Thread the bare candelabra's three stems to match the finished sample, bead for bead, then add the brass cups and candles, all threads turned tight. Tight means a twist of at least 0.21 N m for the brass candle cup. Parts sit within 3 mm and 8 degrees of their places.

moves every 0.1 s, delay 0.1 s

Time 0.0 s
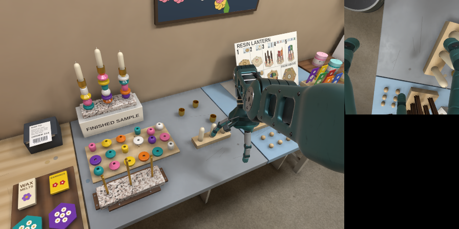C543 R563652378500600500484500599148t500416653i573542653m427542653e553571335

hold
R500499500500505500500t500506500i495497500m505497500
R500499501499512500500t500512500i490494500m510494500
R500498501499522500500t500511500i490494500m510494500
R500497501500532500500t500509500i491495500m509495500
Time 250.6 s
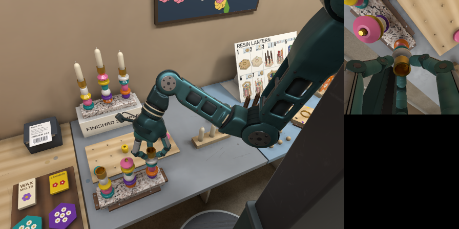C543 R488640354500600501548499588032t500475652i521512652m479512653e556602348

R500500500499466499500
R500499500499488499500
hold
R501500500500500500500t500499500
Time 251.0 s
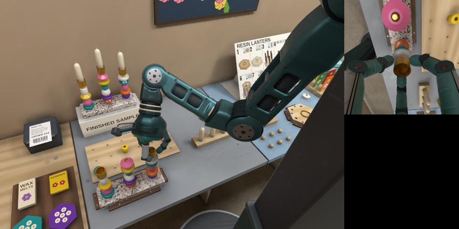C543 R487640354500600500520500598032t500476653i521512653m479512653e551600350

hold
hold
hold
hold
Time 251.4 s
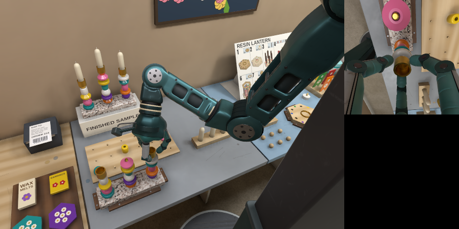C543 R488640354500600500520500598033t500475653i521512653m479512653e551600350

R500500501
hold
R500500501
hold
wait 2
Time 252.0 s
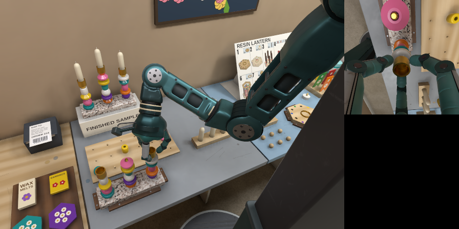C543 R488640354500600500520500598033t500475653i521512653m479512653e551600350

R500500500500502500500t500506500i496497500m505497500
R500500500500504500500
R500500500500507500500t500506500i496497500m505497500
R500500500500513500500t500502499i499499499m502499499
R500501500501530500500t500506497i493496497m508495496
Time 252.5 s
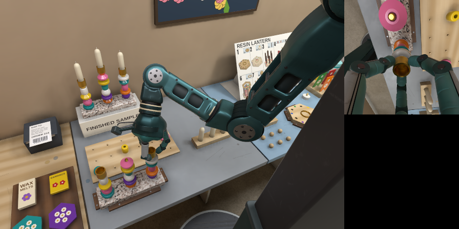C543 R488640354500600500531500595027t500478654i519511653m481511654e553601350

R500501500501547500500t500511495i487493494m514492493
R500500500500555500500t500514494i485491492m517490491
R500500500500557501500
R500500500500557501500
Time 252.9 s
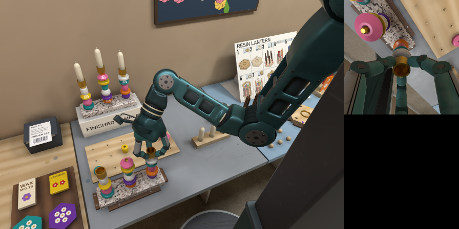C543 R488641354502600500587499549025t500479653i518510652m482510653e562603346

R500500500500553501500
R500500500500534501500
hold
R500500500500502500500t500511495i488493494m514492493
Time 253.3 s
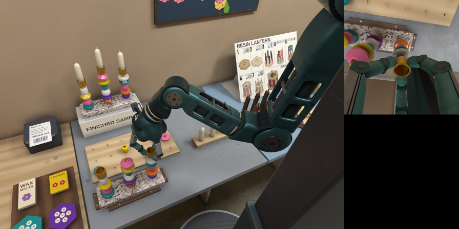C543 R488641354500600500600500501024t500480653i518510652m482510653e567603344

Rt500509496i490494495m512493494
Rt500507497i493496497m509495496
R500500500501499500500t500502499i497498499m503498499
R500500500501497500500t500499500i501500500m499500500
R500500500500493500500t500499500
